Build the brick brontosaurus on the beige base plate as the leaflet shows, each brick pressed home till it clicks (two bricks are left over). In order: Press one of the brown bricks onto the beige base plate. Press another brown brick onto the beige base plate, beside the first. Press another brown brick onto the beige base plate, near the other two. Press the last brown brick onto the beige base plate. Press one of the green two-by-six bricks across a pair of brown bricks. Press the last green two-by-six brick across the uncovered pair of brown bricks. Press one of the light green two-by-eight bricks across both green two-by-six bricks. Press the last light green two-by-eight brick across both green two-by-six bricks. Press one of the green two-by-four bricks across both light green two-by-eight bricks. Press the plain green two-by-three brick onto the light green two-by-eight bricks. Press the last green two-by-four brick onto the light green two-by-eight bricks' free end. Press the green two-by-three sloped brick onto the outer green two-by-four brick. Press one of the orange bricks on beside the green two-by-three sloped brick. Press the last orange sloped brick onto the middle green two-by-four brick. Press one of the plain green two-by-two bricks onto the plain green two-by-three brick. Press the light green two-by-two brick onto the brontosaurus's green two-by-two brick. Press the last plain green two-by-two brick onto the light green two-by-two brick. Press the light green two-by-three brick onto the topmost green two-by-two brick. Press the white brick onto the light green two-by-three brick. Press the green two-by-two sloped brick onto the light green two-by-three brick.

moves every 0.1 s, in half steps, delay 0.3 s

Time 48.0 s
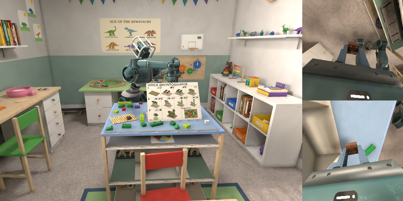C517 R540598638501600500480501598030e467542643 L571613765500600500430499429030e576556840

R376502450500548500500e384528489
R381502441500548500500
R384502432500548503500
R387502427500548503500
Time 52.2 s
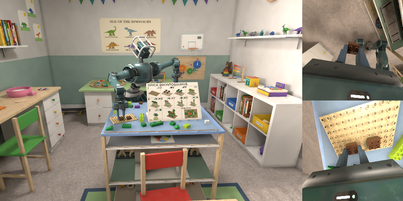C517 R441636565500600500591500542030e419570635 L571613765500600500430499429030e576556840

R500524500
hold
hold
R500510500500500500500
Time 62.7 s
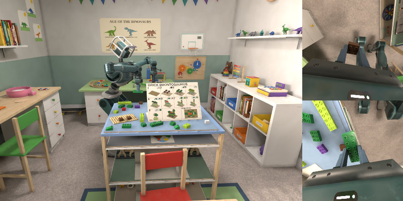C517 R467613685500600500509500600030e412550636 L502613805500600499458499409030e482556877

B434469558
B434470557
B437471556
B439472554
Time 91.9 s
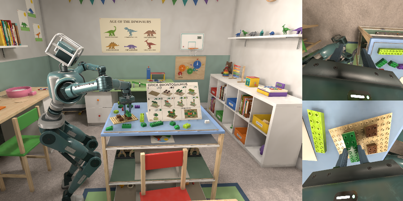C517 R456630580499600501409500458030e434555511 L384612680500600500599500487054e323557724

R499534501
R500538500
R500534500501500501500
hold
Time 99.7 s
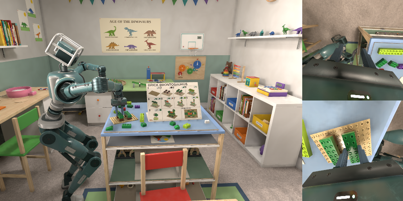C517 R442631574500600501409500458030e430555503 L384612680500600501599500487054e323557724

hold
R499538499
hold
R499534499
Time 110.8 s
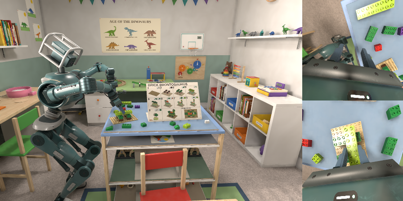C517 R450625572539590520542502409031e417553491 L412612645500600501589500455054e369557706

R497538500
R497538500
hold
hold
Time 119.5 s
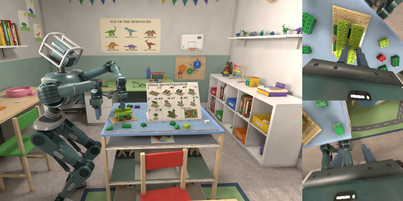C517 R418613520500600500505500400054e384555454 L446620582500600500457500590024e414548648

L500506500
L500508500
L500508500
L500508500
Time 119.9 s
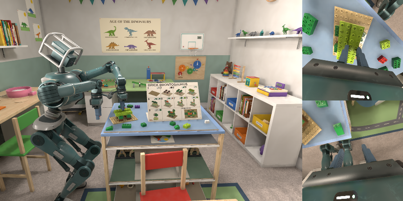C517 R418613520500600500505500400054e384555454 L446622580501600500456501590024e415548647

hold
hold
L500502500501500501510
L500502500500500500508
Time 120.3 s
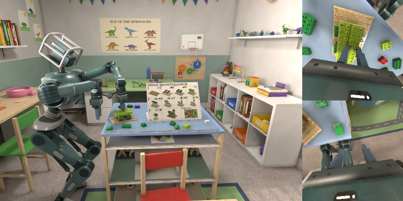C517 R418613520500600500505500400054e384555454 L446623580501600500456501590024e415549647

L500500500500500500500
hold
hold
L500492500
L500484500
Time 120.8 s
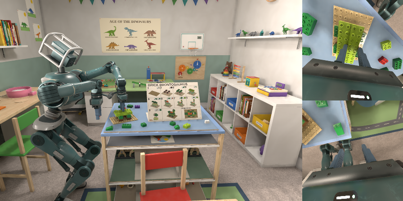C517 R418613520500600500505500400054e384555454 L446623580501600500456500590032e415549646

hold
hold
hold
L501500499500500500479
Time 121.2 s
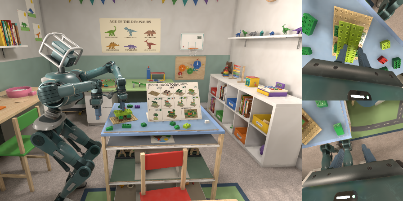C517 R418613520500600500505500400054e384555454 L446621580501600500456500590032e415548646

hold
L500500500
hold
hold
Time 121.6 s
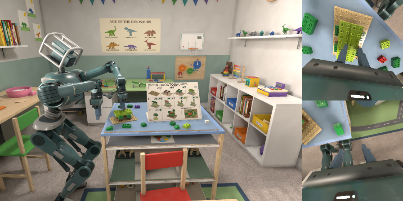C517 R418613520500600500505500400054e384555454 L446621580501600500456500590026e415548646

L500502500
L501508499
L501518499499500501500
L500524500
L500528500
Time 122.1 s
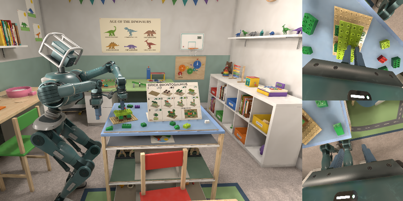C517 R418613520500600500505500400054e384555454 L446621580501600500456500590011e415548646

L500534500
L500532500501500501500
L499530501
hold
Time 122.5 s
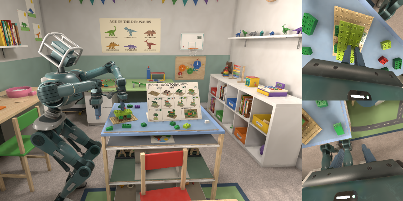C517 R418613520500600500505500400054e384555454 L446623580501600499456501590012e415549646

hold
L500516500
R510502502 L500498500500500500500
R542510519500502500500 L500464503
R575520538 L497434511500496500500
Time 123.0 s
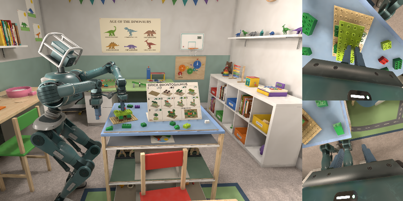C517 R418613520500600500505500400054e384555454 L446623580501600500456500590012e415549646

R601530552500504500500 L477442546500492500500
R612536558500504500500e588488576 L456470583500490500540
R615540561500504500500e584494583 L446488604500490500540
R612542558501504499500 L442494609499488501540
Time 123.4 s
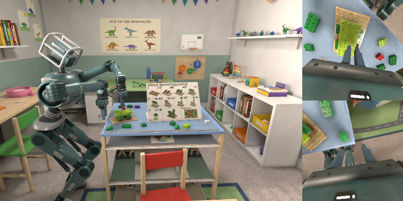C517 R429616525500600500504500400054e391554459 L445614582501600500455500589011e414546647

R594542547501504499500 L443498606500488503533
R570538536501504499500 L443500606501488501500e433496599
R539524522 L441502608501488501500
L441500608501488501500
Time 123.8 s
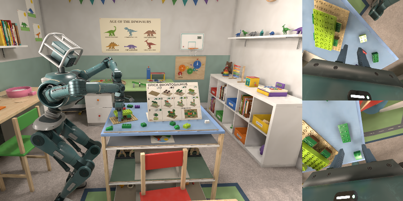C517 R453625536499600500501500400054e408553476 L434612603501600499447501585035e405542668

L443502606501488501500
R501500499 L444504605501490501500
L450504594501490501500
L458506579501492501500
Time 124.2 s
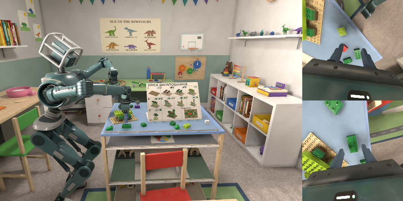C517 R459629540499600500499500400054e415556484 L422612626501600500440501580054e389543689

L475506547e450522529
L492504518501498501500
L500500503
hold
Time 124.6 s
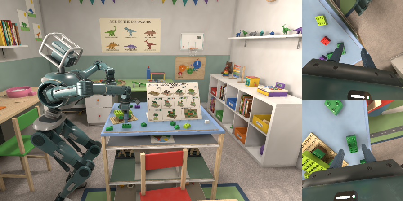C517 R460629540500600500499500400054e414556484 L412613644501600499435501576054e370552705

hold
hold
R497516500501504499500
R496532501503506497500
R499540501
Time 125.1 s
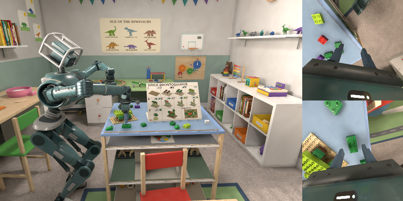C517 R460629540500600500499500400054e414556484 L412613645500600500435500576054e368553706

R500538503
R500528500
R500518500
hold
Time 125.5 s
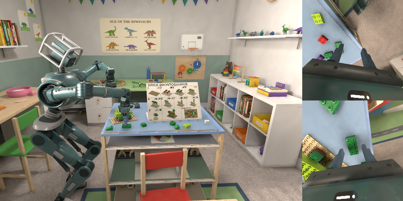C517 R459634540501600501496501400054e415559483 L412613645500600500435500576054e368553706

R500504500
hold
hold
R500500500501500501460
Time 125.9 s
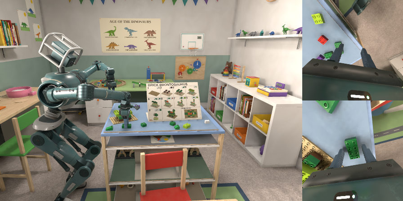C517 R459638540501600501496501400054e415561484 L412613645500600500435500576054e368553706

R500500500501500501460
R500500500500500500460
R500500500500500500460
hold
hold
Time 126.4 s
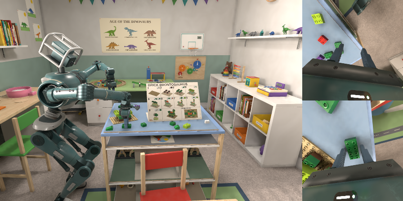C517 R459639540500600502496502400040e415561483 L412613645500600500435500576054e368553706

R500480500500504500500
R500444500500510500500e493466501
R495420515499530499500e493456507
R485420546497558500500e501452528
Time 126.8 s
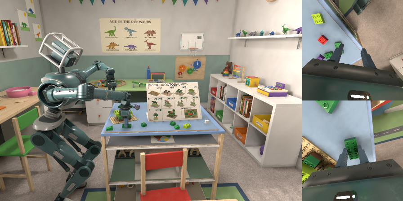C517 R459639540500600502496502400030e415561483 L412613645500600500435500576054e368553706

R478434574499576501500e512456549
R473448592499582501500e515458564
R470462600500582500500e516464574
R470472603500580500500e515468579
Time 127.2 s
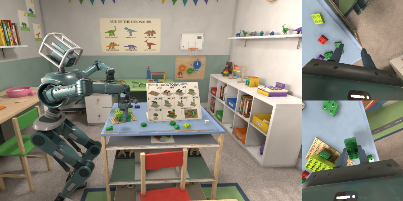C517 R458625544501600501474501404030e415553485 L412613645500600500435500576054e368553706

R473486592503570500500e511476571
R478506571503554500500
R487518545500534500500
R493518520500516500500
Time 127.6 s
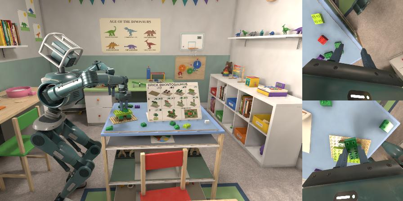C517 R452615565500600500424500435030e418545501 L412613645500600500435500576054e368553706

R498512504
hold
hold
hold
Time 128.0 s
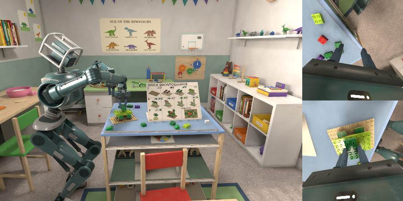C517 R449617576499600501409500458030e419544510 L412613645500600500435500576054e368553706

R500506500
R500512503501500499500
R500514503
R500510500
R500508500
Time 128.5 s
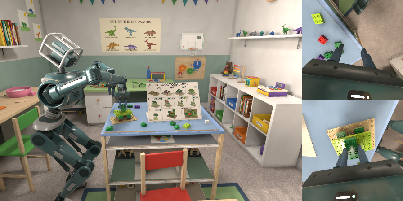C517 R449618576500600501409500458030e420545510 L412613645500600500435500576054e368553706

R500510500
R500518500
R500528500
R500536500
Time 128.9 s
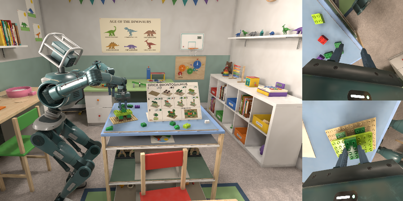C517 R449621576500600502409501458030e420546510 L412613645500600500435500576054e368553706

R500542500
R500534500
hold
hold
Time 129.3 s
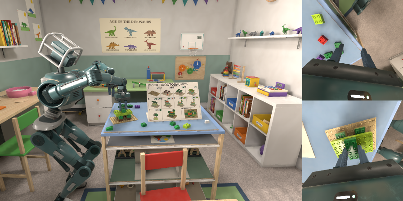C517 R449622576500600502409501458031e420547510 L411613645500600500435500576054e368553706

R500518500
R500504500500498500511
R500502500
R500500500
hold
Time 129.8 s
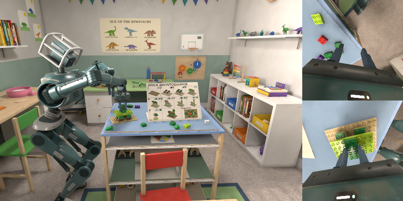C517 R449622576501600502409501458030e420547510 L411613645500600500435500576054e368553706

R501492499 L507502499500504500500
R497464494500502500500 L538512500500528500500
R491440481500504500500 L575522499500554500500
R473450446500506500500e470462443 L601532498499572501500
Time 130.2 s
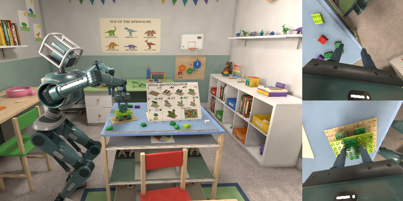C517 R449622576501600502409501458041e420547510 L412613645500600500435500576054e368553706

R455474409500508500513 L613536497499582501500
R444490391499510501500 L616538497499586499500
R443498387499510501500 L612540498499584499500e572514454
R442500388499510501500 L594542499499570499500e559514457
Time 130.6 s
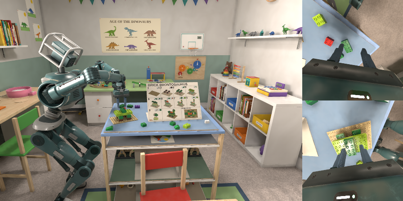C517 R446613571501600502409502460041e417541504 L425617645499600500463500593054e377552701

R442500388499510501500 L569538499500552497500
R442502388496510501500 L538524500500530497500
R444502391496510501500e415528404
R448504401499510501500e416536420
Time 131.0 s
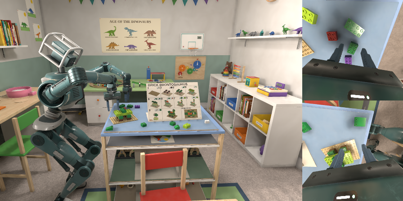C517 R434612548501600502406502466054e405540481 L448625644498600500520501598054e392555692

R457506417499508501500
R474506451
hold
hold
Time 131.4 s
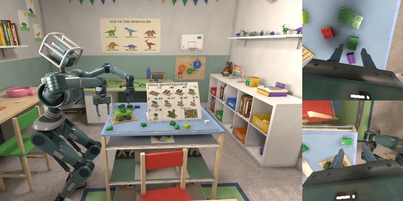C517 R422612526501600501404501473054e388546460 L453628644499600500533500594054e395556689

R501502499
L500502500
L500516500499500499500
L501530501500500497500
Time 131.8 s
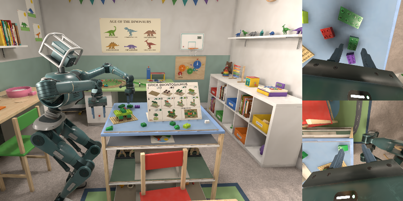C517 R419613520500600500403501475054e382550455 L453628644499600500533500594054e395556689

L500538503
L500536500
L500528500
L500518500
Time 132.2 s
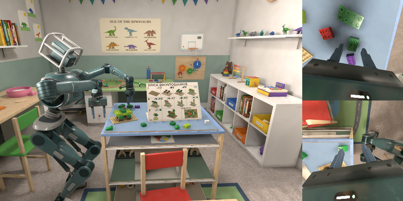C517 R419613520500600500403500475054e382550455 L453631644500600500533500594054e395558690

hold
hold
hold
L500500500500500500460
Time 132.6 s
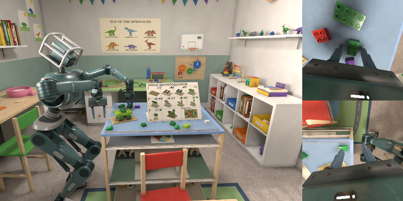C517 R419613520500600500403500475054e382550455 L453637644501600500533500594054e396560689

L500500500500500500460
L500500500500500500460
L500500500500500500460
L500500500500500500466
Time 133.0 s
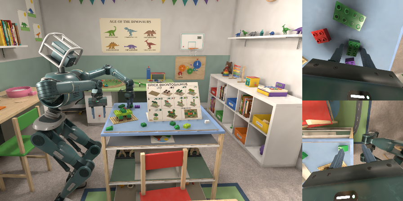C517 R419613520500600500403500475054e382550455 L453637644501600500533500594047e396560689

hold
L499480499500498500500
L497440497500494500500
L474430478500486500500
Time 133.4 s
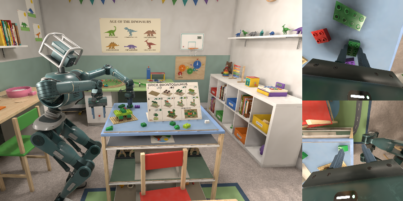C517 R419613520500600500403500475054e382550455 L453637644501600500533500594030e396560689

L438458443500478500500
L413490417500472500500e499472490
L413498404499468501500
L426494395500468503500
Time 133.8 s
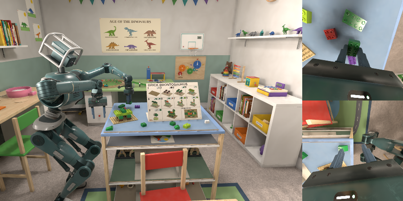C517 R419613520500600500403500475054e382550455 L449627641501600500526500597030e394556690

L439486385500468503500
L452476379500468500500
L463468376499468499500e544460409
L476466376499468501500e540462399
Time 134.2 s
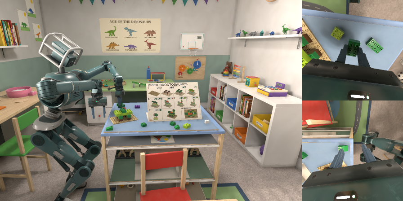C517 R419613520500600500403500475054e382550455 L432626620501600500504500600030e397551686

R500500500 L487464376499468501500e535468393
L511464382499468501500
L543464396499468499500
L560480421499472499500
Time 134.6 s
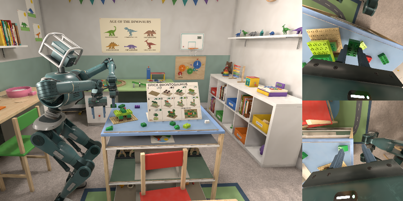C517 R419613520500600500403500475054e382550455 L425619594501600500480500598030e406543666

L558508448499478499500
L542524472500486500500
L522522491
L506512500499500499500
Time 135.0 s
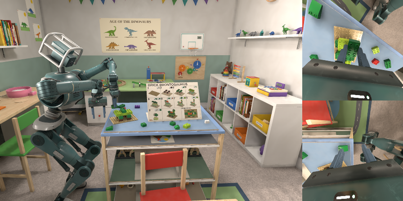C517 R419613520500600500403500475054e382550455 L434614574500600500460500592030e412541645

hold
L501502501
hold
hold
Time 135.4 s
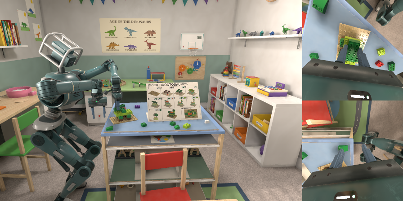C517 R419613520500600500403500475054e382550455 L438617572501600500456500590030e414544641

hold
L503504503
L507508505
L507508505
L504508502
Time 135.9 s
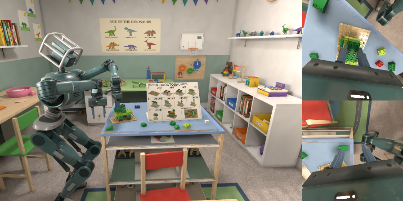C517 R419613520500600500403500475054e382550455 L438618572501600500456500590030e414544641

L503508500500502500500
L501508501
L500508500
L500508500
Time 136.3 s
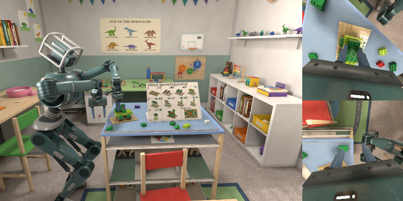C517 R419613520500600500403500475054e382550455 L439619572501600500456500590030e414545641

L500514500
L500524500
L500530500
L500530500
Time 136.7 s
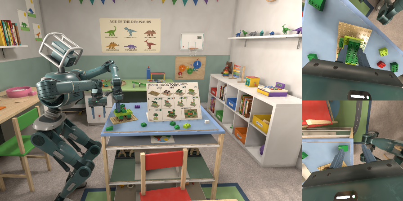C517 R419613520500600500403500475054e382550455 L439621572501600500457500590030e415546641

hold
L500530500
hold
hold
L500516500
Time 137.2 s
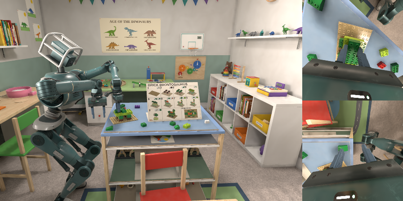C517 R419613520500600500403500475054e382550455 L439621572501600500457501590030e415547641

L500504500500500500511
L500500500
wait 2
L499494501
L498466507500496500500
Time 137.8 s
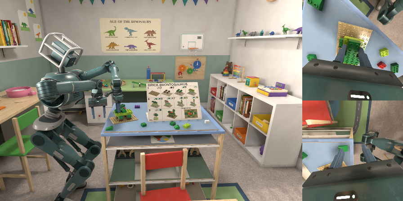C517 R419613520500600500403500475054e382550455 L439622572501600500457501590041e415547641

L499442520500492500500
L496456561500482500500
L492492602501476501513
L490514623500472503500e468490602
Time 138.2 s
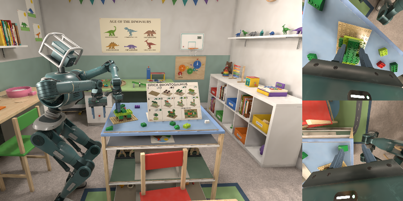C517 R419613520500600500403500475054e382550455 L439619573501600500456501590041e414545642

L490520623500470503500
L489520621501470501500
L490522623501472501500
L490524623501472501500
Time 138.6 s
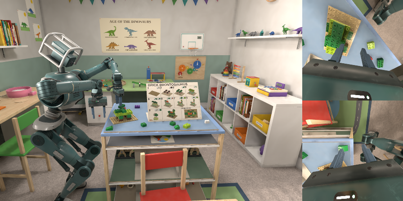C517 R419613520500600500403500475054e382550455 L438615591501600500442501582054e409541658

L491526621501470501500
L490526617503472500500
L490528611501474501500
L491532592500478500500e449542560
